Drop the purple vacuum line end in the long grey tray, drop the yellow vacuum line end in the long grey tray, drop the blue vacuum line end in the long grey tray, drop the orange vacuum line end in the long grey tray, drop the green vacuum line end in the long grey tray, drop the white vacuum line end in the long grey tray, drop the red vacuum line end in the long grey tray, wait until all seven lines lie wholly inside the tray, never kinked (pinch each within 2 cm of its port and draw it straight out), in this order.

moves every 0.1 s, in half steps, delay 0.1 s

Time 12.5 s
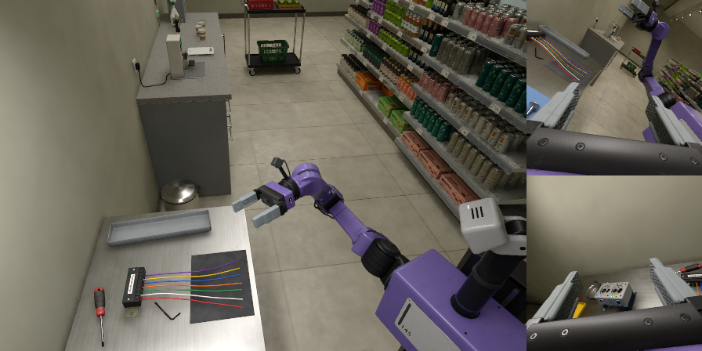C540 R494655395420507440444529578094e569714475 L540694297474507596588460527094e637680245

hold
B500500498
B500500492
B500500484
B500500476
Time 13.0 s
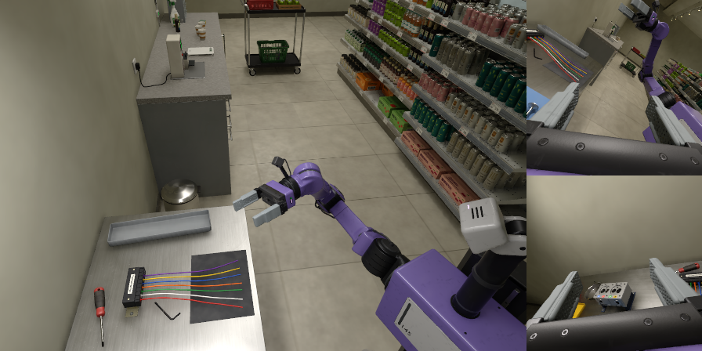C540 R495655397419507441445529579094e570714475 L539694298475507597588460526094e636680245

R500500503 L500500503 B500500468
R501500504 B500500461
L500500503 B500500454
B500500448
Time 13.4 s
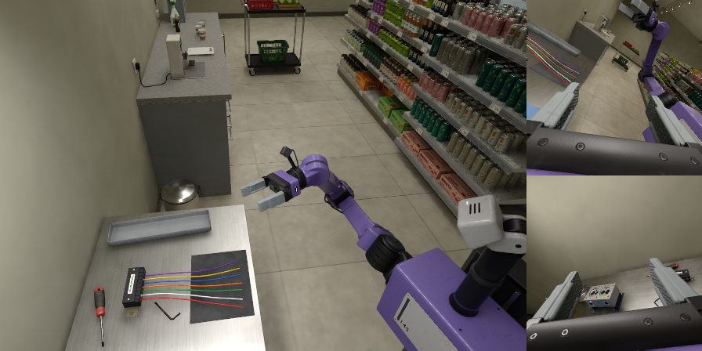C540 R499655413414507450454529584094e580714482 L532694310485507599590460516094e625680246

B500500442
B500500437
R501500502 B500500432
B500500427
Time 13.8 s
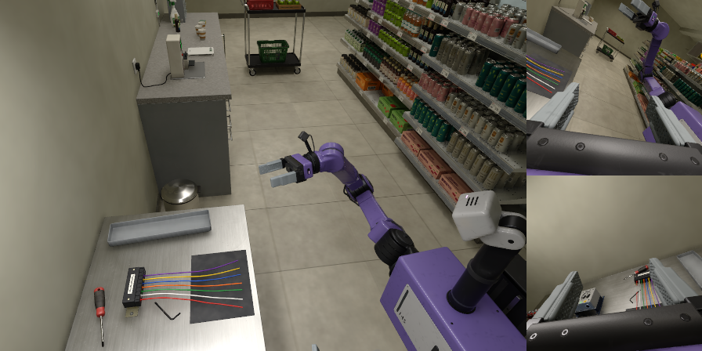C540 R510655439406507466469529591094e601714492 L524694332503507600592460500094e605680252

B500500423
L500498503 B500500421
B500500419
B500500417
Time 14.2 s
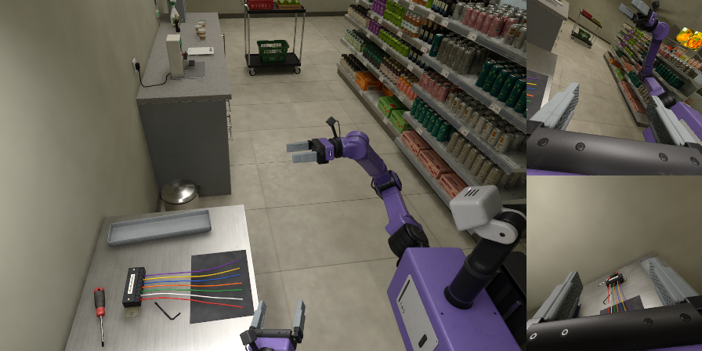C540 R531655469401507489491529595094e632714499 L520694361526507596589460479094e581680265

B500500416
L502500499 B500500416
B500500417
B500500419
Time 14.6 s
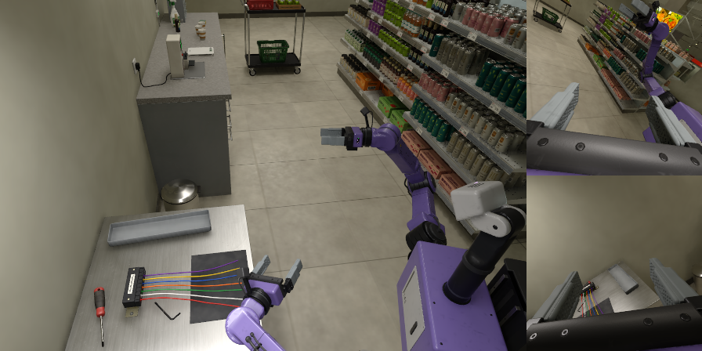C540 R560655495401507514515529595094e665714499 L523694394549507587581460457094e558680285

B500500421
B500500424
B500500428
B500500432
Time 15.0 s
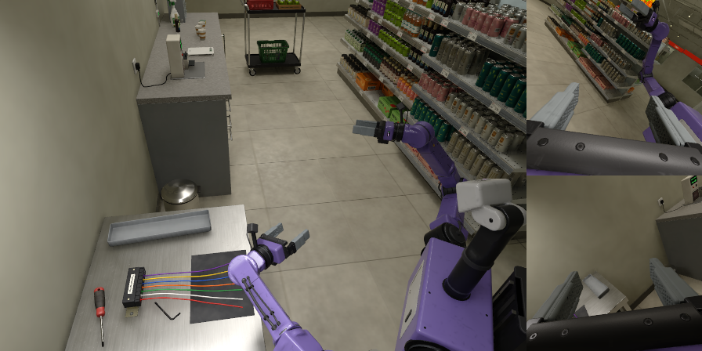C540 R593655512407507537537529588094e697714490 L533694422568507573569460439094e541680308

B500500437
B500500443
L499500498 B500500450
B500500456
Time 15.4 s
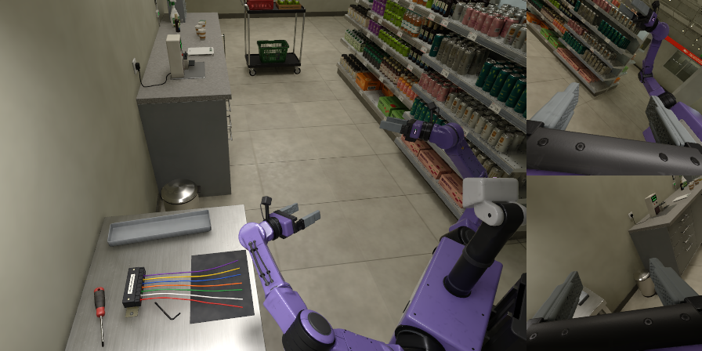C540 R621655519416507553553529580094e720714479 L546694442580507559557460428094e532680329

B500500463
R497498500 L499500498 B500500470
B500500478
R497500500 L497500497 B500500486
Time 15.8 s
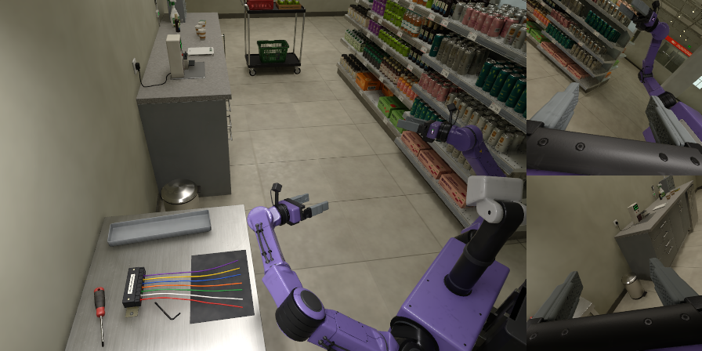C540 R637655521422507562561529574094e732714470 L554694452586507550549460422094e529680343

R496500498 B500500493
B503500498
B510500500
B520500501
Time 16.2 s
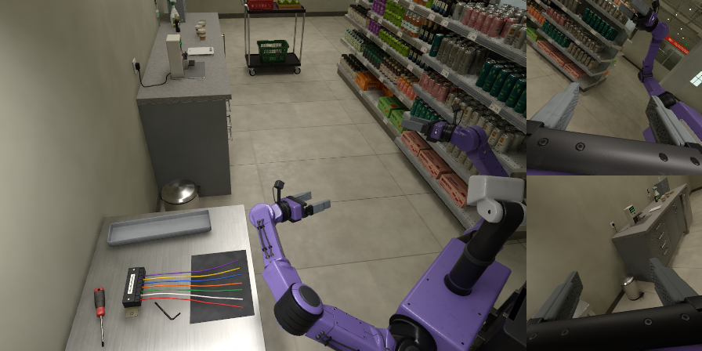C540 R640655521423507563562529573094e735714468 L555694454587507549547460421094e528680346

B528500501
B536500501
B544500500
B551500500
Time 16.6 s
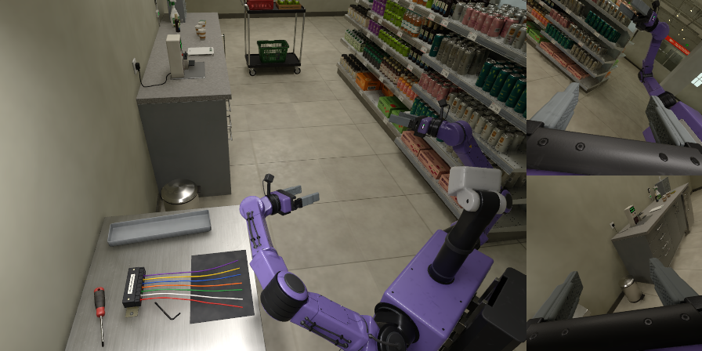C540 R630655531423507563562529573094e727714476 L546694463587507549547460421094e520680354

B556500500
B561500500
B565500500
B568500500
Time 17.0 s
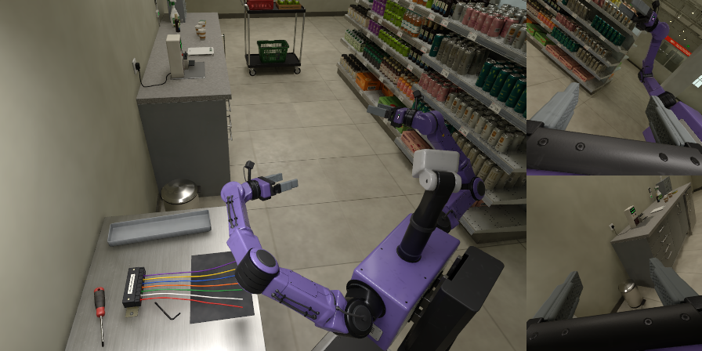C540 R612655549423507563562529573094e710714493 L528694481587507549547460421094e504680371

B570500500
B571500500
B570500500
B568500500
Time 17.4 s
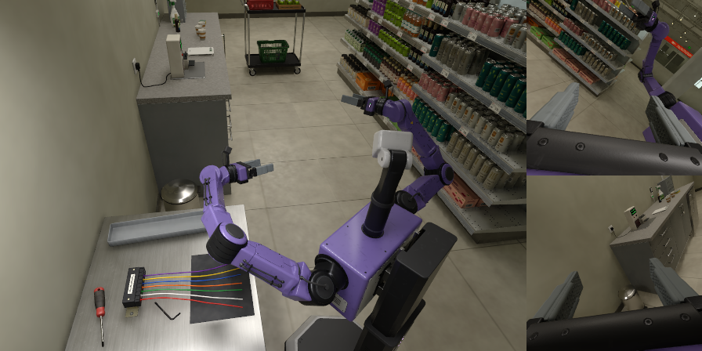C540 R591655571423507563562529573094e689714515 L507694503587507549547460421094e483680393

B565500500
B561500500
B557500500
B551500500
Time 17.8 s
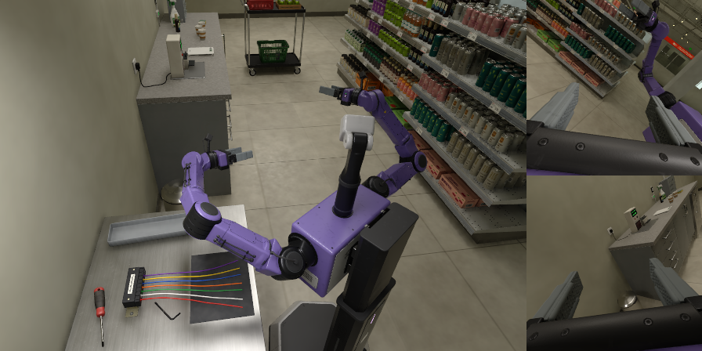C540 R572655591423507563562529573094e669714535 L488694523587507549547460421094e463680413

B544500500
B536500500
B528500500
B520500500
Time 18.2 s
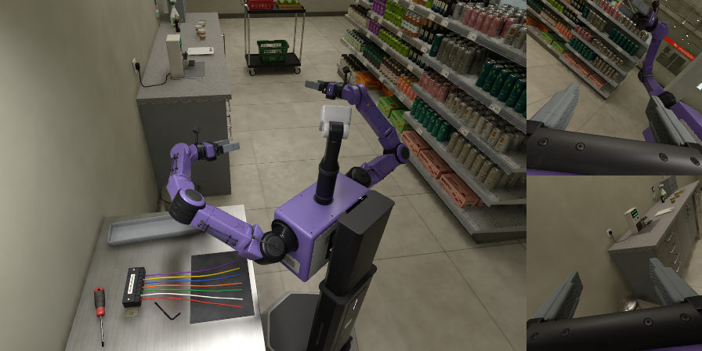C540 R559656604423507563562529573094e656714549 L475695537587507549547460421094e449680428

B511500500
B503500502
B500500506
B499500512
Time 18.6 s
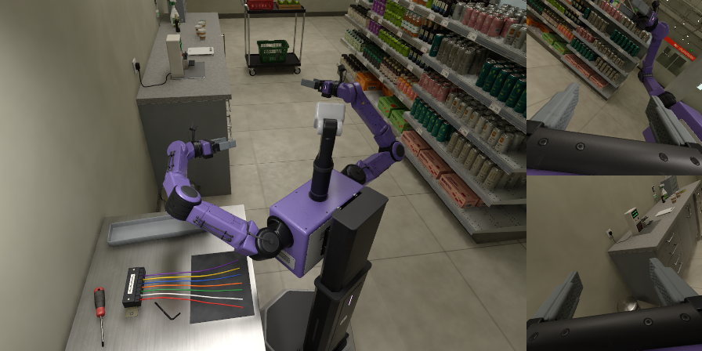C540 R556655607423507563562529573094e652714553 L472694539587507549547460421094e445680431

B500500519
B500500526
R496500501 L496500498 B500500533
B500500539
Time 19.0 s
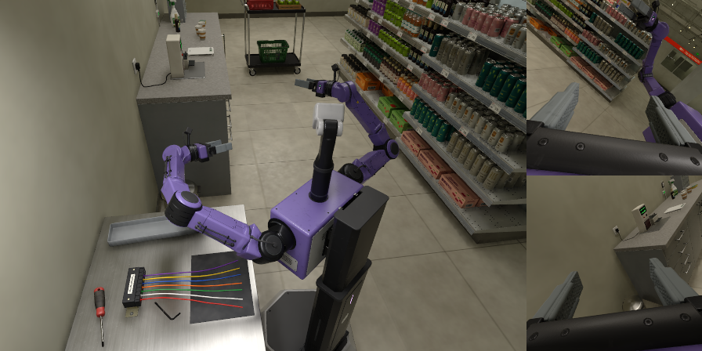C540 R546655606419507558557529577094e646714558 L467694533584507554552460425094e447680425

B500500545
R499500498 B500500550
B500500556
R499500498 L499500498 B500500561
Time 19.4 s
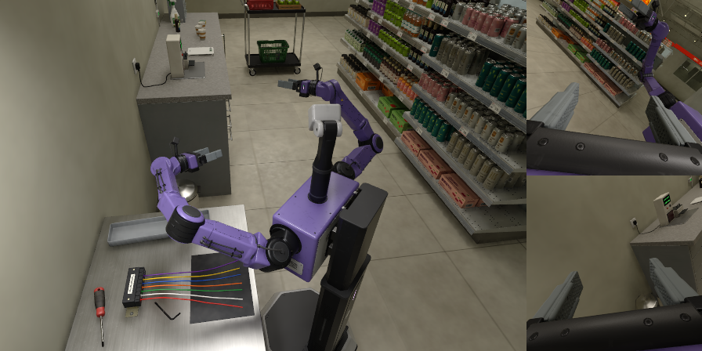C540 R524655602411507546546529584094e631714568 L456694518575507566562460433094e451680410

B500500566
B500500570
R499500498 B500500573
R499500498 B500500576
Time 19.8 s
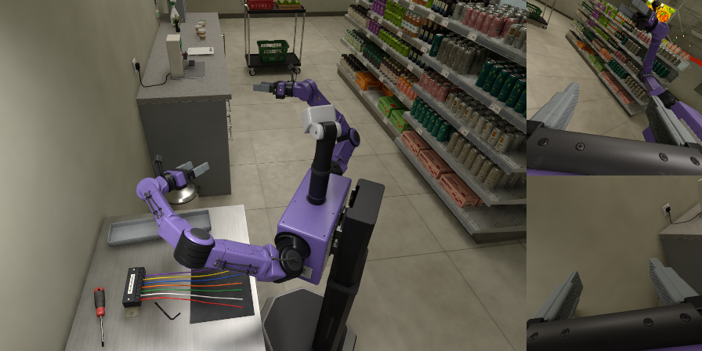C540 R495655590404507527528529592094e607714579 L445694495560507579575460447094e461680388

B500500579
B500500582
B500500584
B500500585
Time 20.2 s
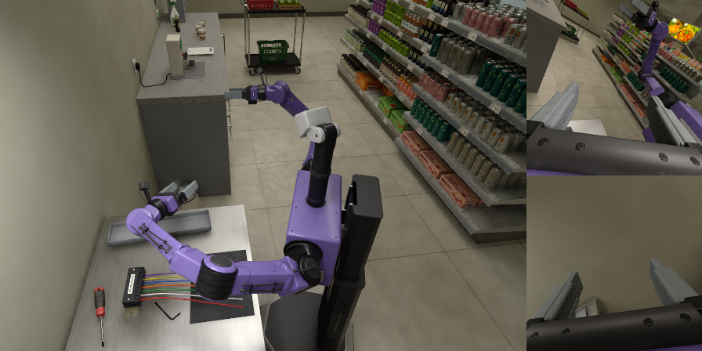C540 R463655570400507503505529596094e576714585 L438694465540507592585460466094e479680366

L502500499 B500500585
B500500585
B500500584
B500500583
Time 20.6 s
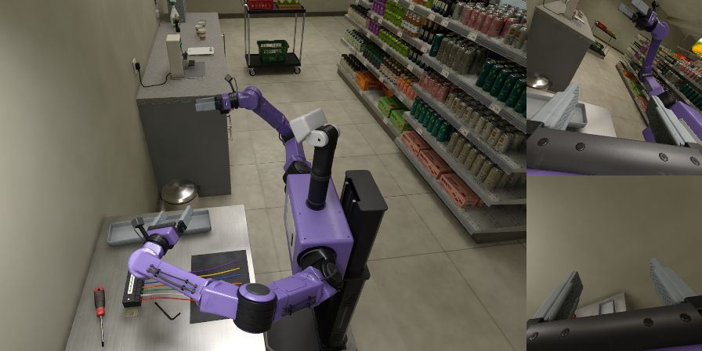C540 R436655540403507478481529594094e541714583 L438694432515507599591460489094e503680346

B500500582
B500500580
B500500577
B500500573
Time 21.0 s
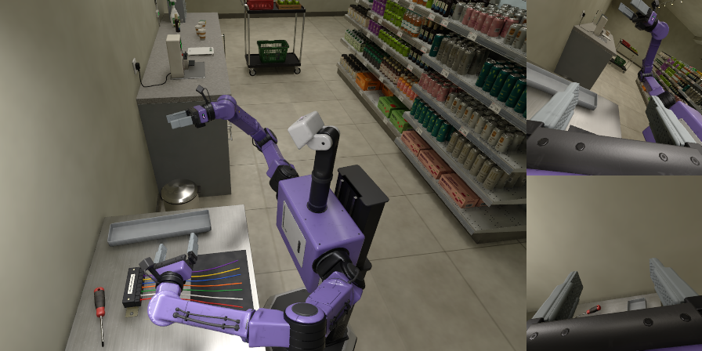C540 R418655506411507455459529586094e509714574 L447694402491507599591460511094e531680335

B500500570
B500500566
B500500561
B500500555
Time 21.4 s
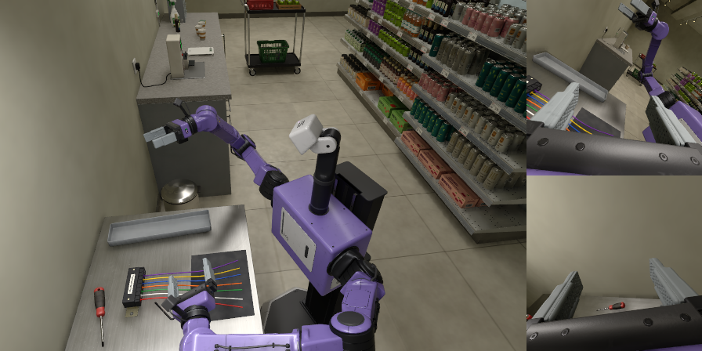C540 R410655475422507438442529576094e484714559 L459694378470507595587460530094e556680330

B500500550
L498500501 B500500545
B500500539
R500500503 L498500501 B500500532
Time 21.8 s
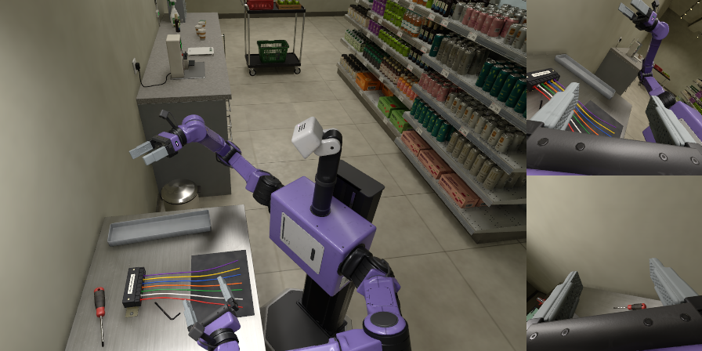C540 R408655452432507427431529567094e469714545 L471694364457507590581460542094e575680330

B500500526
B500500519
B500500512
R500500503 L500500503 B500500505
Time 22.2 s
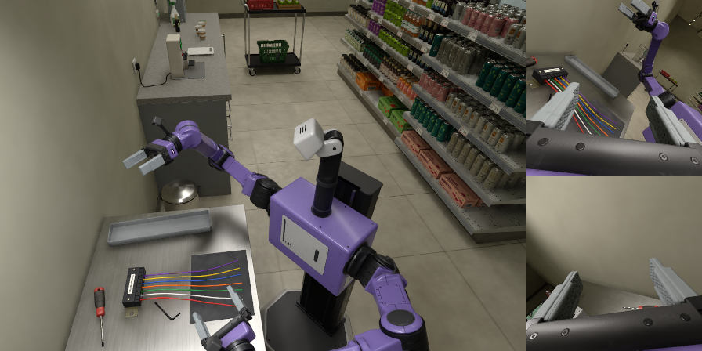C540 R409655441438507422427529562094e461714537 L477694357450507587578460548094e584680332

hold
hold
hold
hold
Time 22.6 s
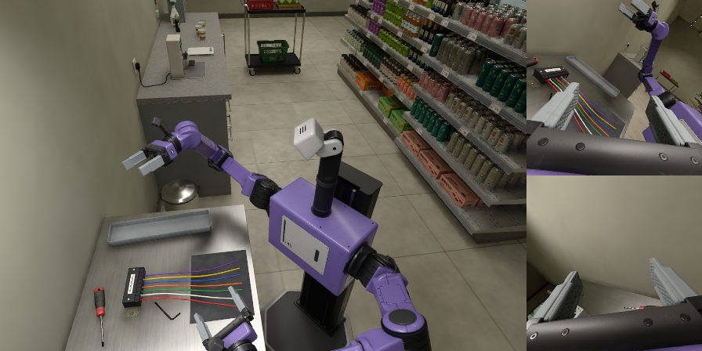C540 R409655440438507422426529561094e461714537 L478694357450507586578460548094e586680332

R500512497502500496460
R499526493505500491460
R497552487508502481460
R495574481512502473460
R496594475514502466500
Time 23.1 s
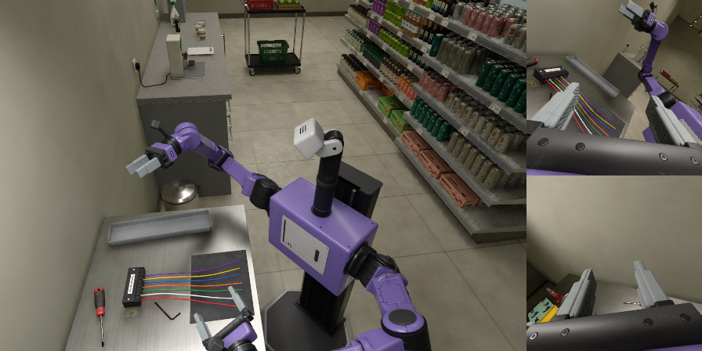C540 R408660439438512422428531562042e461714537 L478694357450507586578460548094e586680332

R496600473516502462500
R496604473517502461500
R497604474519502459500
R497602474519502459500
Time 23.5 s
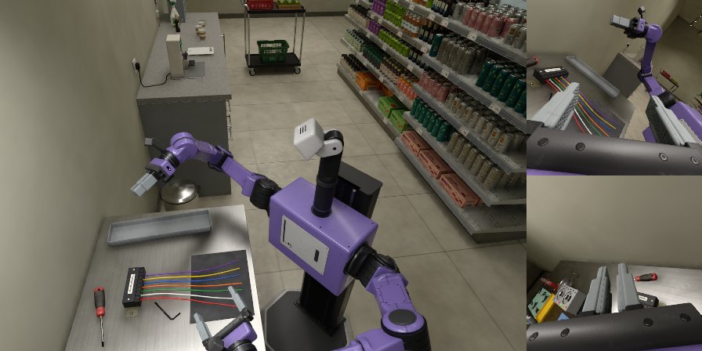C540 R407678435442533425437541566014e460714536 L478694357450507586578460548094e585680332

R498602476519502459500
R498600476517502461500
R498600476516502459500
R500600474516502459500
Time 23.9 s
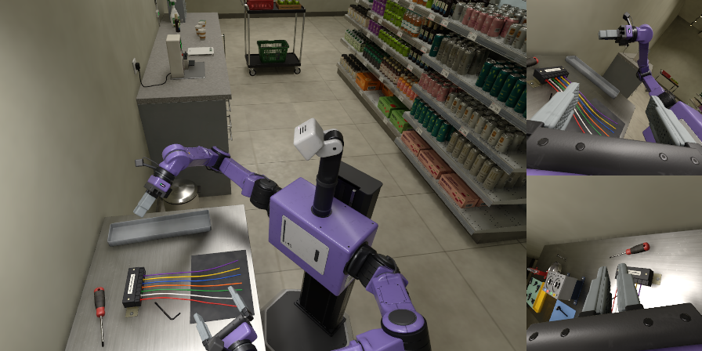C540 R407697430453555431450548572014e457713533 L478694357450507586578460548094e586680332

R501598476517502461500
R501598476517502461500
R501598476517502461500
R501600476517502461500
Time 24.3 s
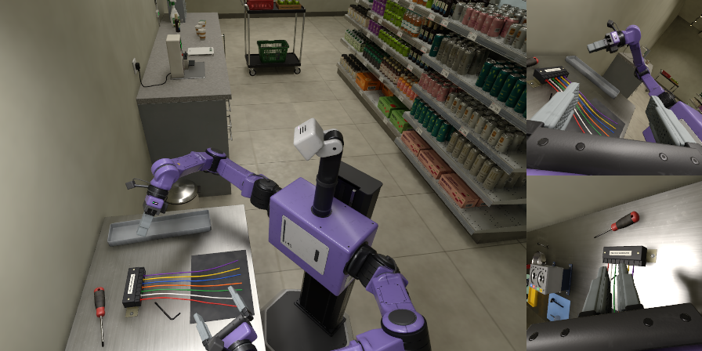C540 R407715425468572438463551578014e453712529 L478694357450507586578460548094e586680332

R501600476517502461500
R502596478516502462500
R501586479515502465500
R500566484512502473500
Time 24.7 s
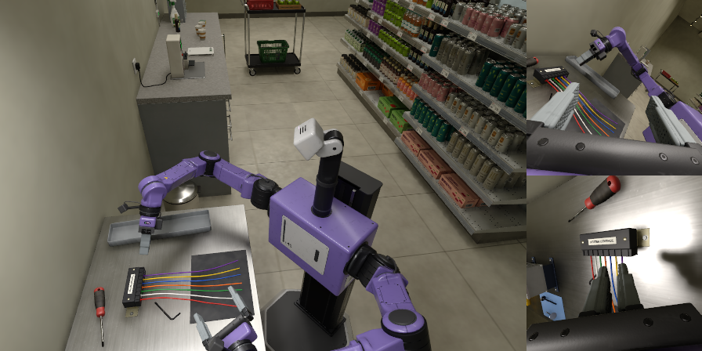C540 R407733421488584446477550583014e449712523 L478694357450507586578460548094e586680332

R501544489507502484500e485506478
R502522496504500492500e491510489
R502508499
hold
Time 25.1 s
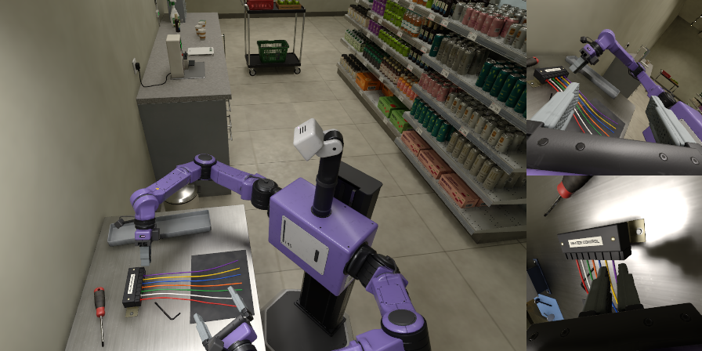C540 R407743419499587451485548586014e446713518 L478694357450507586578460548094e586680332

hold
hold
hold
R503510495500502500500
R507522487
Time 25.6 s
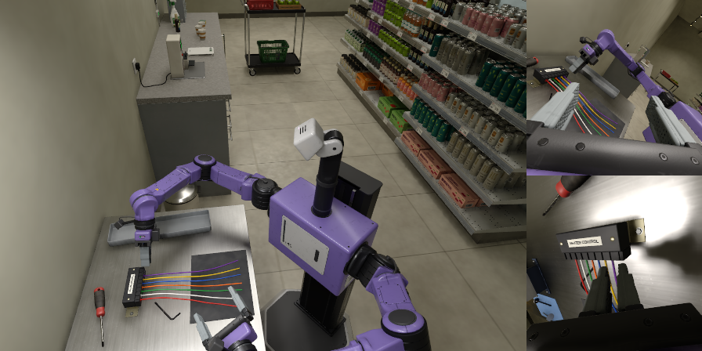C540 R407743418499587451485548586014e446713518 L478694357450507586578460548094e586680332

R512538477500502500500
R512544473500504500500
R508538478
R505526483
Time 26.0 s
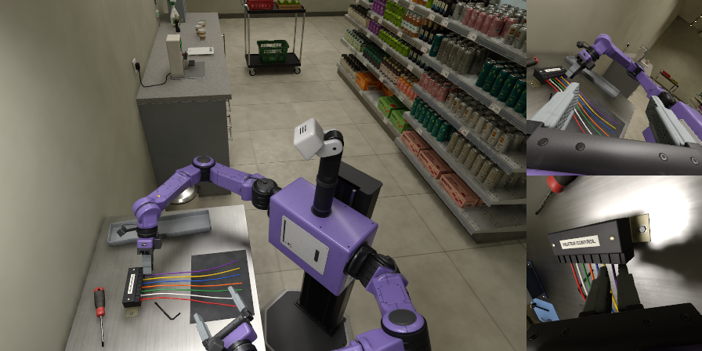C540 R409750414498588452486548587014e445714517 L478694357450507586578460548094e586680332

R501514492
hold
hold
hold
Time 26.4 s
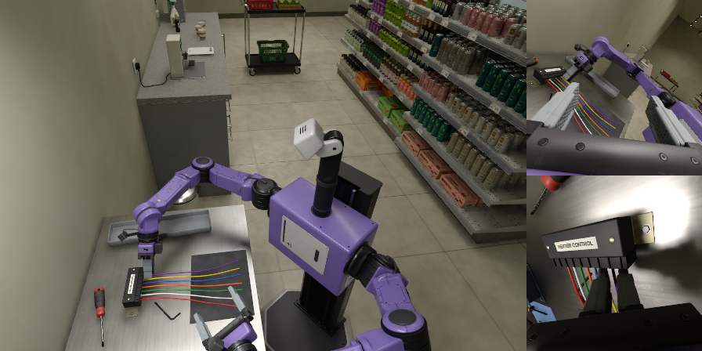C540 R409753413498587452487548587014e444714516 L478694357450507586578460548094e586680332

R500500500498500501486
hold
hold
hold
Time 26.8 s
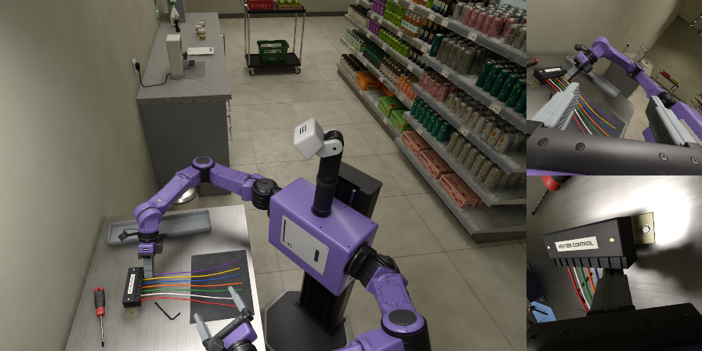C540 R409753413497587451486548586002e444714516 L478694357450507586578460548094e586680332

R503500500
R508500501
R515500503
R525500506
R532500505
R536496507
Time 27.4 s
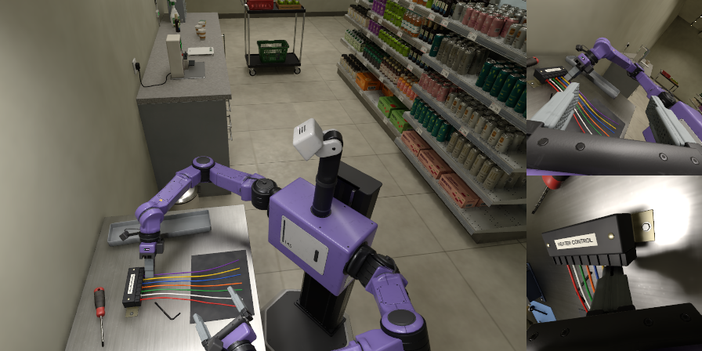C540 R411753413497587451486548586002e445714517 L477695357450507586578460548094e585680332

R532488508
R523460515
R512432524
R491410540
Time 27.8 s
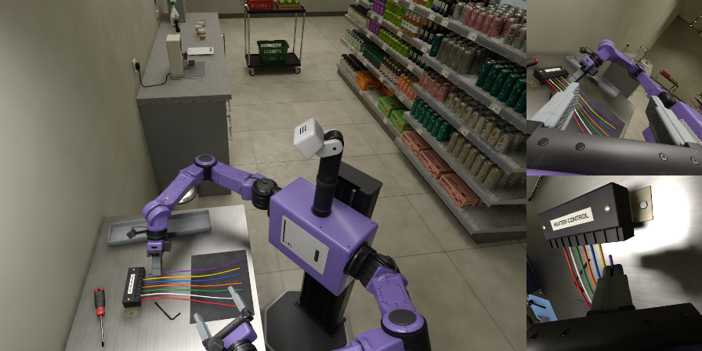C540 R417750415497587451487548587002e447714520 L478694357450507586578460548094e586680332

R471410557
R442430572500502500500
R421456581498504501500
R408474584
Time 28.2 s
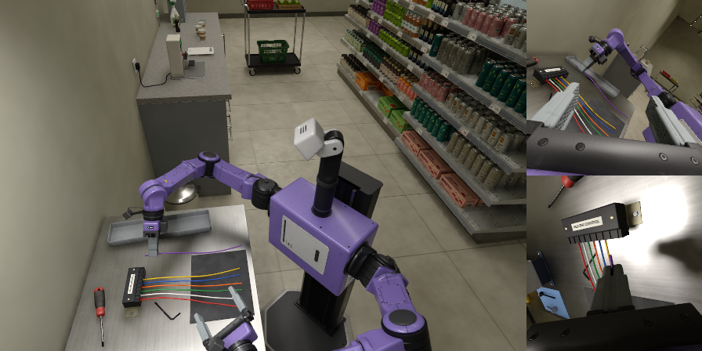C540 R412735424497587451487548586002e449712523 L478694357450507586578460548094e585680332

R404482585498504504500
R404484585498504504500
R402484586498504504500
R404486585498504504500
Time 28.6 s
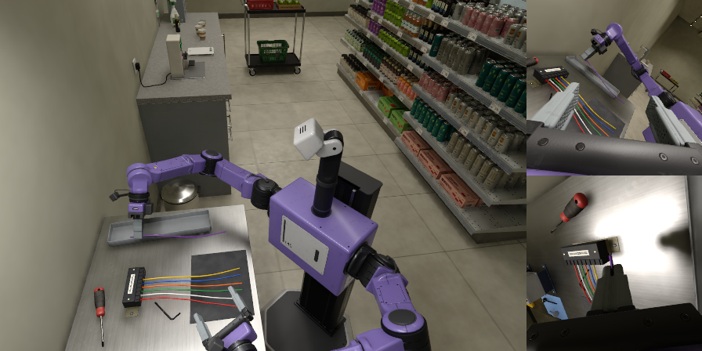C540 R395731440495586450488550586002e451712526 L478694357450507586578460548094e586680332

R405492584498504504500
R410516577499504506500
R420546564499504508500
R444584539499504511500
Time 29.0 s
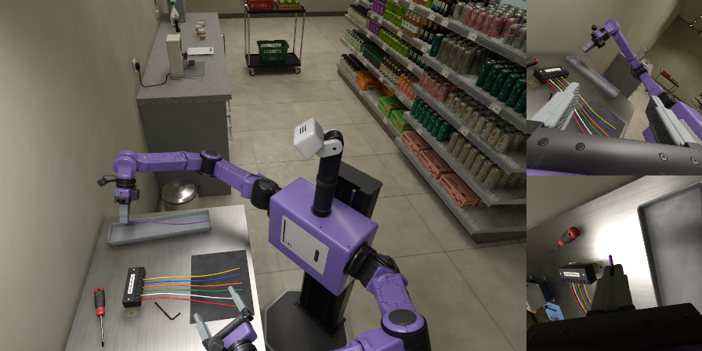C540 R378729455492585448489551585002e450712524 L478694357450507586578460548094e586680332

R468608518499502511500
R484610503499502511500
R492596499498502510500
R497570497
